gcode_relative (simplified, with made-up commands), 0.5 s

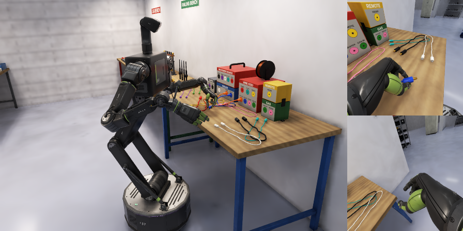R 459 -357 1020, 43 67 -61, 84 -55 -1, 19, tips 15 23 124, 15 71 125, 6 43 74, -10 40 66, -22 39 59. L 364 259 872, -5 -58 -81, -100 9 0, 4, tips 15 -32 124, 16 -57 125, 7 -45 63, -10 -42 57, -22 -41 52. Base. Camera 723 -1471 1457, -33 88 -34, 94 33 -5

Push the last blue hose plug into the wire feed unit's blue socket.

T1 G91 G1 X0.0 Y0.0 Z0.0 A0.0 B0.0 C0.0 S18.8
T2 G91 G1 X53.6 Y56.9 Z23.2 A0.7 B-0.3 C34.0 S0.0
